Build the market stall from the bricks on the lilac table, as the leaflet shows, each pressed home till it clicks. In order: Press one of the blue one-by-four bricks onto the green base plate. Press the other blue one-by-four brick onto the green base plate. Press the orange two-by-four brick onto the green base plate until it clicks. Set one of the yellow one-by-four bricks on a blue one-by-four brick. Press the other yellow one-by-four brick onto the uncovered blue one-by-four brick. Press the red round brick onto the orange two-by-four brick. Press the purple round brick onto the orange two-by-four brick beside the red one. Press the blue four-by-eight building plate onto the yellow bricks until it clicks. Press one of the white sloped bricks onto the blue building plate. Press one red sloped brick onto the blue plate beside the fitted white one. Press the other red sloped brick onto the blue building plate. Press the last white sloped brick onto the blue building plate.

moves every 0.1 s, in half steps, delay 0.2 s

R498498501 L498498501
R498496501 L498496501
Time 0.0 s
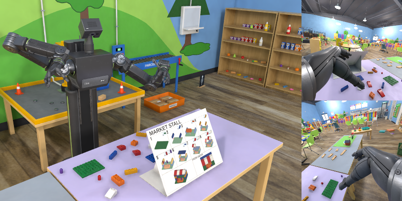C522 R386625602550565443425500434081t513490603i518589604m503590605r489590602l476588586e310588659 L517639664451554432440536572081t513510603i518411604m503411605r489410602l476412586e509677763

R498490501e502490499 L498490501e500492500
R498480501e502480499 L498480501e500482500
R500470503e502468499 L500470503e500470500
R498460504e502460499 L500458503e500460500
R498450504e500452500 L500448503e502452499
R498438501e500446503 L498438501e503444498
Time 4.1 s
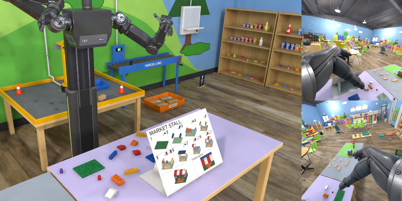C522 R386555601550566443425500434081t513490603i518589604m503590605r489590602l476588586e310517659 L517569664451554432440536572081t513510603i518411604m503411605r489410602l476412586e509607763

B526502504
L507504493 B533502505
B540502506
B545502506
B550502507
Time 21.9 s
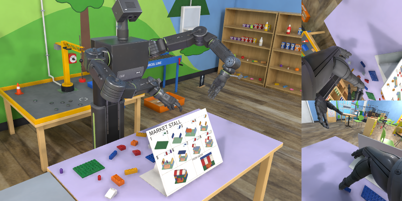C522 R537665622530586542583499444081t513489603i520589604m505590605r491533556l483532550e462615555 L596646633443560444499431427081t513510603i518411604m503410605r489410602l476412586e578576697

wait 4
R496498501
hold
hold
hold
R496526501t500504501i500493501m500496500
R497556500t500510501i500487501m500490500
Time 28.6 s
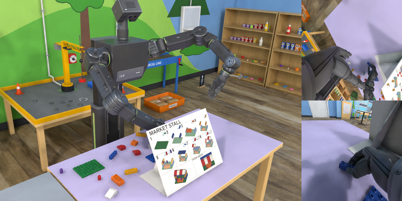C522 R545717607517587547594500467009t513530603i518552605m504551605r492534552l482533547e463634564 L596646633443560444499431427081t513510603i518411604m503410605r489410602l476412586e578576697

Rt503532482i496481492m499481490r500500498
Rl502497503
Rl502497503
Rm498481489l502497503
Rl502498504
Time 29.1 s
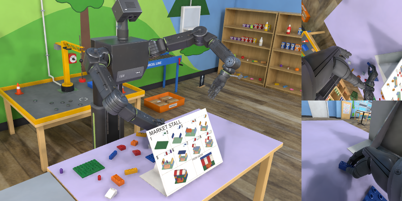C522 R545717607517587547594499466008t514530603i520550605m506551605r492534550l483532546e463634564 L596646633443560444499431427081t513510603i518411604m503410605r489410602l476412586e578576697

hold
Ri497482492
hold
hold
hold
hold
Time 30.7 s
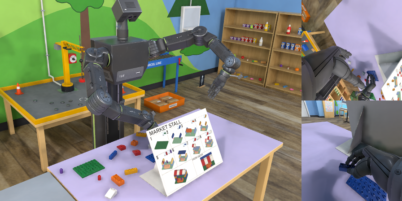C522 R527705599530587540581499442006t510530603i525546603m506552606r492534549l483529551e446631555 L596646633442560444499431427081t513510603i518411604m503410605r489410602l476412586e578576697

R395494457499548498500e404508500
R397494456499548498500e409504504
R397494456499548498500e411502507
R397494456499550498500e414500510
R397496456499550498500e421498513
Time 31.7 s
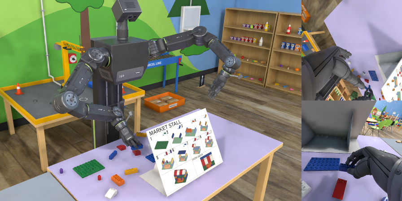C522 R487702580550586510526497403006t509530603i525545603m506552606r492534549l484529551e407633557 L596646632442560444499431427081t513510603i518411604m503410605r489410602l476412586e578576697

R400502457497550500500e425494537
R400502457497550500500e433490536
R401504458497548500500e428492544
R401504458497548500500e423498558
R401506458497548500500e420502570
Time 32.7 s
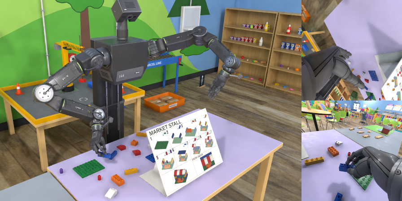C522 R446703561545585475459495409006t509530603i525545603m506553606r492534549l484529551e375631577 L596646632443560444499431427081t513510603i518411604m503410605r489410602l476412586e578576697

R400508457497550502500e462502567
R401508458497550502500e469508567
R405516460497548502500e476518572
R415526465497542502500e485534578
R441538476498530501500e496548577
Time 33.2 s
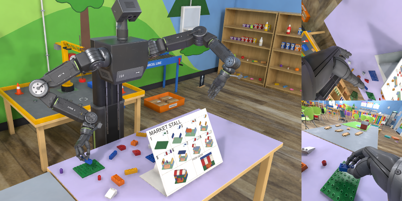C522 R426705552533585460431493428006t509530603i525545603m506553606r492534549l484529551e365630591 L596646632443560444499431427081t513510603i518411604m503410605r489410602l476412586e579576697

R467544489e508554569
R486536498
hold
hold
hold
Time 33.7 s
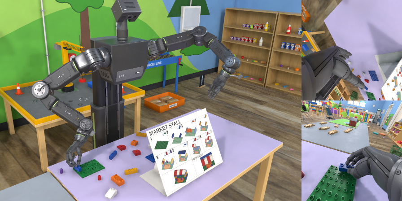C522 R416712548526585455421492440006t509530603i525545603m506553606r492534549l484529551e364638604 L596646632443560444499431427081t513510603i518411604m503410605r489410602l476412586e578576697

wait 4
R500500500
hold
hold
hold
R500498503e501504509
R500496503499502498500e502510520
R501496502496508495500e508524539
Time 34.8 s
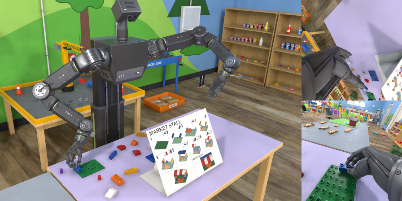C522 R416713547526585455420492440006t509530603i525545603m506553606r492534549l484529551e365639605 L596646632443560444499431427081t513510603i518411604m503410605r489410602l476412586e579576697

R502498503494516492500e516538553
R504498502493520490500e523546562
R505500504495522489500e530548565
R502502503497516492500e527540554
R501504502
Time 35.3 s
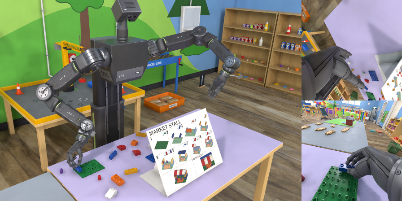C522 R417712548525583450415494447006t509530603i525545603m506553606r492534549l484529551e367644613 L596646632443560444499431427081t513510603i518411604m503410605r489410602l476412586e579576697

R498504501499504498500
hold
hold
hold
R498500501497498500500e506506515
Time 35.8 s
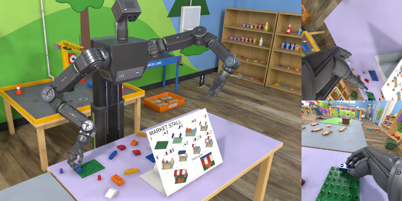C522 R417713548524582448412496452006t509530603i525545603m506553606r492534549l484529551e370649620 L596646632443560444499431427081t513510603i518411604m503410605r489410602l476412586e579576697

R497502500e509510523
R497504500497498500500e512512526
R498504501497500500500e512512523
R498506501e512512523
R498506501e514512522
R498508501e514514522
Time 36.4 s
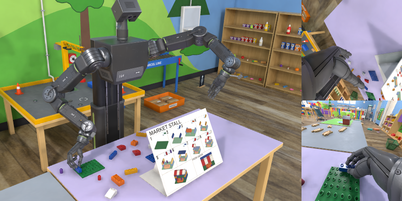C522 R417713547525581447413495451006t509530603i525545603m506553606r492534549l484529551e372651624 L596646632443560444499431427081t513510603i518411604m503410605r489410602l476412586e579576697

R498510501e515514521
R498514501e516514523
R498516501e518514522
R498516501e518516522
R498514501e517514520
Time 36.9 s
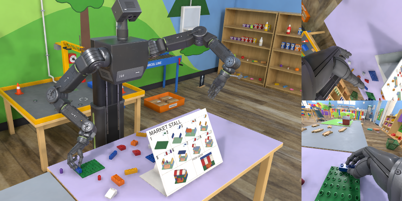C522 R417714548525580446413495452006t509530603i525545603m506553606r492534549l484529551e374653628 L596646633443560444499431427081t513510603i518411604m503410605r489410602l476412586e579576697

R498516501e513512515
hold
hold
hold
R499508498t505525488i494489495m498484492
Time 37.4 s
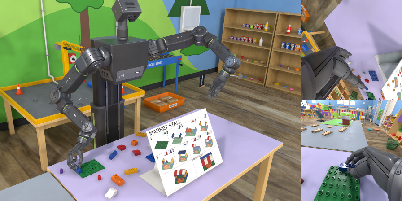C522 R417715548525580446413494452007t510530603i525546604m506553606r492534549l484529551e377655632 L596646633442560444499431428081t513510603i518411604m503410605r489410602l476412586e579576697

R500502500t501509497i498496499m499494498
R499498498t500499500i500501500m500501500
R498492501t500499500
R500470500502498499500t500498500i500502500m500501500
R502448503500492500500t501498500i501502500m500502500e492488520
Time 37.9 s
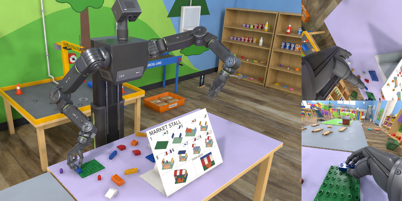C522 R417715548525581446413495452010t510528603i526547604m506554606r492534549l484529551e377655632 L596646633443560444499431427081t513510603i518411604m503410605r489410602l476412586e579576697

R508440511501480502500t501495500i500507500m500505499r500500502l500501500e478474521
R516448518504468502500t502490501i499510501m500508499l499502499
R522462521505458504500t502492501i497510501m499505499l499503500
R524478522505454504500i496506501m499501500r500500502l500502499
R525488524505452504500l500501500
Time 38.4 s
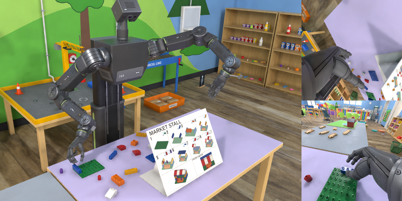C522 R419705550530582451419495442025t511521604i525556604m506561605r492534551l483530550e373652634 L596646633443560444499431427081t513510603i518411604m503410605r489410602l476412586e579576697

R525492524505452504500i497501500r500500502l500501500e455446468
R526494526506450505500i498501500r500500502
R528494524506450505500
R526496523505450506500r500500502
R526494523505452506500
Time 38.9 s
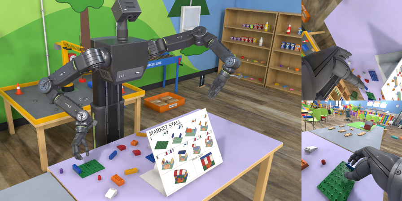C522 R425703555541585467444495418030t512518604i521560605m505561605r492534554l482532550e364641630 L596646632443560444499431427081t513510603i518411604m503410605r489410602l476412586e579576697

R528494524505452506500e475452449
R528494524505452506500e478452442
R528496524502452506500e482454441
R528498524502452506500
R528498524502452506500
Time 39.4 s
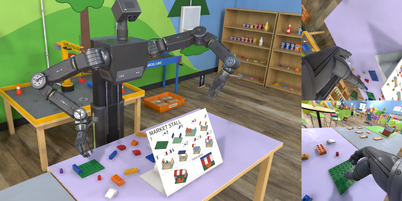C522 R431702560545588485475496403030t512518604i520561605m505560605r492534555l482532550e358631621 L596646632443560444499431427081t513510603i518411604m503410605r489410602l476412586e579576697

R529496523502452506500
R529496523500452507500e499474454
R529496523500450507500e501482464
R529498523500450507500e503486466
R529498523500450507500e506484456
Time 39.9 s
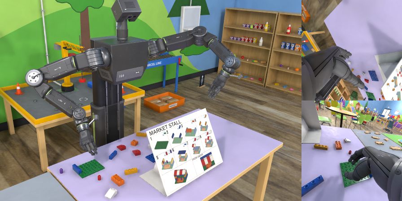C522 R437702565543590501509497400030t512518604i520561605m505560605r492534555l482532550e356624609 L596646632443560444499431427081t513510603i518411604m503410605r489410602l476412586e579576697

R529498526499452508500e508478443
R530498525499452508500
R530500525497452507500
R530500525497452507500
R530500525497452507500
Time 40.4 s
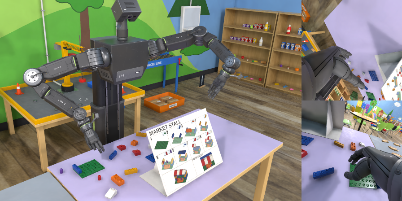C522 R444702570534593514543498410030t512518604i520561605m505560605r492534555l482532550e357620600 L596646632443560444499431427081t513510603i518411604m503410605r489410602l476412586e579576697

R532500527497452507500
R530500528496452505500
R530500528496452505500
R529500526495452506500
R529500526495452506500
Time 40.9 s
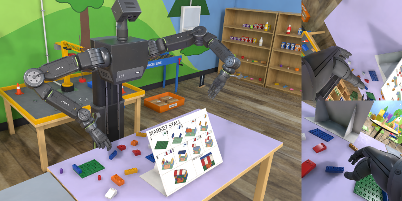C522 R450702576524595522571499429030t512518604i520561605m505561605r492534555l482532550e363615584 L596646632443560444499431427081t513510603i518411604m503410605r489410602l476412586e579576697

R530504525494452505500
R528512524495454504500
R521526519497464502500
R515538514498476501500
R507532510
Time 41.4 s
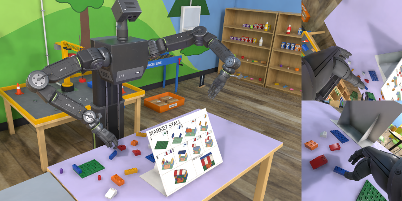C522 R456705581511596524591500459030t512518604i520561605m505560605r492534555l482532550e371617573 L596646632443560444499431427081t513510603i518411604m503410605r489410602l476412586e578576697

R504518505
R500506503
hold
hold
R498516501498500501500
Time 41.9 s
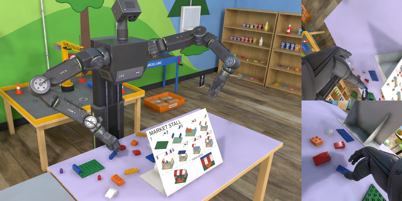C522 R457709582510596525593500464030t512518604i520561605m505560605r492534555l482532550e373621573 L596646632443560444499431427081t513510603i518411604m503410605r489410602l476412586e578576697

R497534502
R497544502498502501500
R497542502498502501500
R497528502
hold
hold
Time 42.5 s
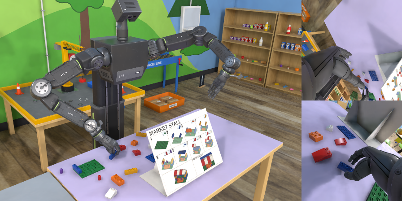C522 R457715582509597524593500463030t512518604i520561605m505561605r492534555l482532550e373626575 L596646632443560444499431427081t513510603i518411604m503410605r489410602l476412586e579576697

hold
hold
Rt500505500i500495500m500494500
Rt500511500i500490500m500489500
Rt500509500m500492500
Rt501511497i499495499m500495498r500500499l500500499
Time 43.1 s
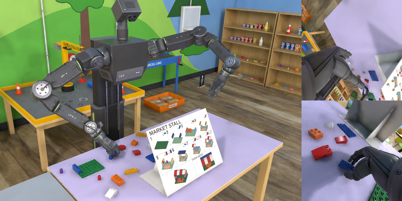C522 R456717582509597524593501463021t512522604i520556605m505555606r492534555l482532550e373627576 L596646632443560444499431427081t513510603i518411604m503410605r489410602l476412586e579576697

Rt503525489i498489496m499488494r500500498l500500498
Rt506538478i497481491m499481489l501500498
Rt506537477i497479490m499480488r500500498l501500498
Ri495479490m499479488r500500498l501501498
Rt506537477r500500498
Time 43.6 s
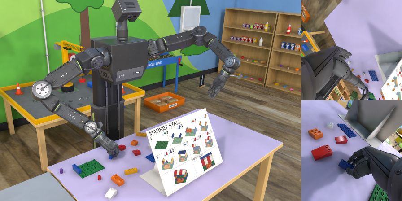C522 R456717582509597524593501463009t513529603i523551604m504551605r492534553l482533548e373627576 L596646632443560444499431427081t513510603i518411604m503410605r489410602l476412586e579576697

Rr500500498l500500498
Rr500500498l500500498
Rt505535479i495482492m498481490r500500498
Rt505534480r500500498l502497503
Rl502498504
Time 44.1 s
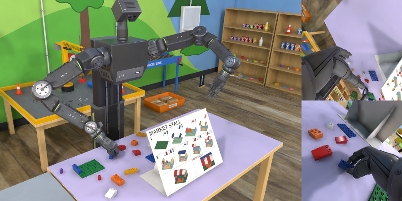C522 R456717582509597524593501463009t513529603i522551604m506551604r492534550l482533545e373627576 L596646632443560444499431427081t513510603i518411604m503410605r489410602l476412586e579576697

Rm500482490l502498504
Rt504534480m500483491l502498503
hold
Rt503534480
hold
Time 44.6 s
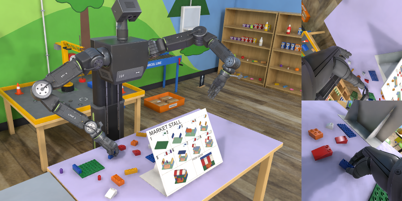C522 R456717582509597524593500463009t514529603i516552605m506550604r492534549l484530550e373627576 L596646632443560444499431427081t513510603i518411604m503410605r489410602l476412586e579576697

hold
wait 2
R497476500500496500500
R493456497500490500500
R489450491500478500500
R483462487499466498500
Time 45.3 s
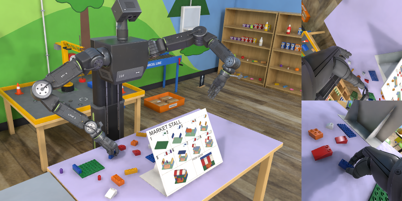C522 R456716582509597524593501463009t514529603i517551604m507550605r492534549l485529550e373627576 L596646632443560444499431427081t513510603i518411604m503410605r489410602l476412586e579576697

R480476482499464498500
R477486482499466498500
R479490481499470498500
R479492481499468498500
R482492481499466498500
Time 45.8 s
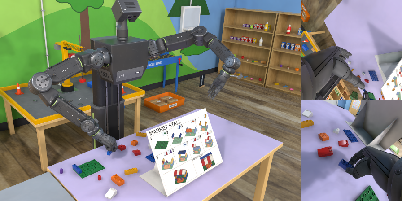C522 R453709580504597525599500483009t514529603i517551604m507550605r492534549l485529550e376615568 L596646632443560444499431427081t513510603i518411604m503410605r489410602l476412586e579576697

R480492482500460497500
R480492482500458497500
R480492482502456496500
R479492481502454496500
R478492479502454496500
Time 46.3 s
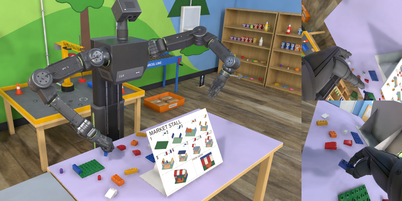C522 R449708576498597525600500508009t514529603i517551604m507550605r492534549l485529550e377611565 L596646632443560444499431427081t513510603i518411604m503410605r489410602l476412586e578576697

R478492479500454497500
R478494479500454497500
R476496480499454498500
R476496480499454498500
R476498480500456500500
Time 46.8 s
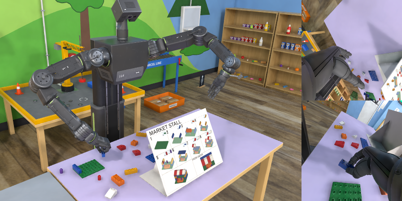C522 R444707571493597524592497539009t514529603i517551604m507550605r492534549l485529550e379612565 L596646632443560444499431427081t513510603i518411604m503410605r489410602l476412586e578576697

R476504480502456499500
R476514480502456499500
R481528484500466500500
R489538491500478500500
R495534496
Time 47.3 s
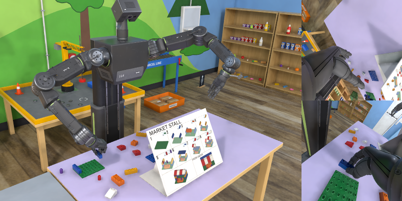C522 R439707567487597521575496566009t514529603i517551604m507550605r492534549l485529550e382616563 L596646632443560444499431427081t513510603i518411604m503410605r489410602l476412586e578576697

hold
hold
hold
hold
R498502501500502503500
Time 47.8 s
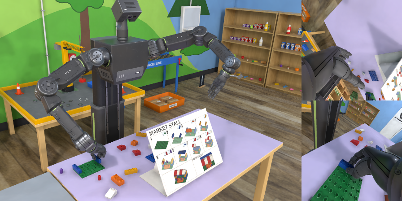C522 R438713565485597520568495573009t514529603i517551604m507550605r492534549l485529550e385621562 L596646632443560444499431427081t513510603i518411604m503410605r489410602l476412586e578576697

R498506501501502504500
R498508501501502504500
R498508501
R498506501
R498506501
hold
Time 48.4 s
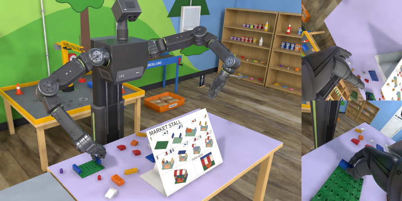C522 R437714565483596521569497573009t514529603i517551604m507550605r492534549l485529550e385622562 L596646632443560444499431427081t513510603i518411604m503410605r489410602l476412586e578576697

R498506501
R498508501
R498510501
R498512501
R498514501
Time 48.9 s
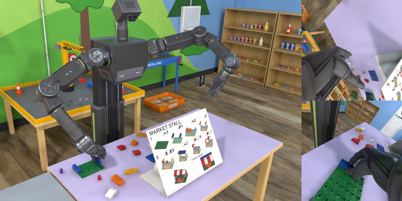C522 R437715565483596521569497573009t514529603i517551604m507550605r492534549l485529550e386622562 L596646632443560444499431427081t513510603i518411604m503410605r489410602l476412586e578576697

R498514501
R498514501
R498514501
R498514501
hold
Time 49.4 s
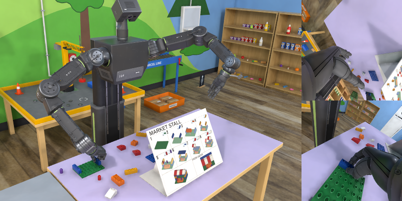C522 R437716565483596521569497573009t514529603i517551604m507550604r492534549l485529550e386623562 L596646633443560444499431427081t513510603i518411604m503410605r489410602l476412586e579576697

hold
R498508501t500519492i499491497m498491496l499500500
R498504501t499500500i500499500m500499500l500501500
R498500501t500499500i500501500m500501500l501500500
R498494501t500499500i500502500m501502500l501500500
R498470501t500499500i500502500m501502500
R504444495498500497500t500498500i499503500m501502500
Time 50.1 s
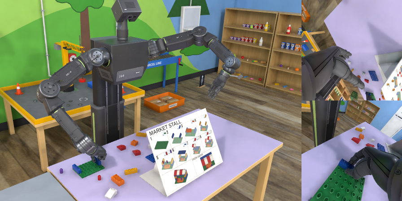C522 R438716565482596521569497573013t514526604i517552605m507551605r492534549l484529550e386623562 L596646632443560444499431427081t513510603i518411604m503410605r489410602l476412586e579576697

R521432475489502488500t499491500i500509500m500508500r500500502l500501500
R540438454479504481500t499486500i501515500m500513500l499502499
R556454435470506472500t499487501i502515501m500514501r500501504
R565470426467506467500i502509500m499509500r500500503l499502499
R567480419464508467500i501502500m499504500r500500503
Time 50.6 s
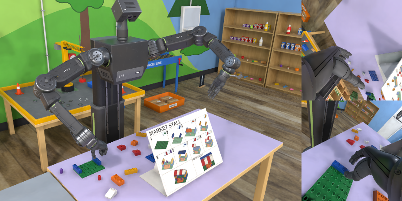C522 R442706560489598514569498572034t513516604i518564605m507562605r492534551l483530550e383617562 L596646633443560444499431427081t513510603i518411604m503410605r489410602l476412586e579576697

R567488419464508467500m498501500l500501500
R569494418461508466500r499500502l500501500
R570500420461508466500
R569508421461508466500l500501501
R563516427463508470500r500500501e530536493
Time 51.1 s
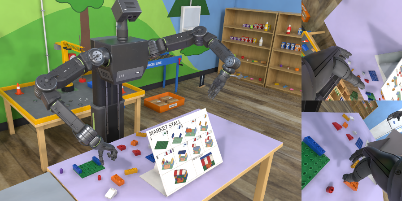C522 R457703543512599489572499569046t513510605i520568605m505569605r492534554l482532549e384618562 L596646632443560444499431427081t513510603i518411604m503410605r489410602l476412586e578576697

R546532447472506478500
R527542468
R511536487491502494500
hold
hold
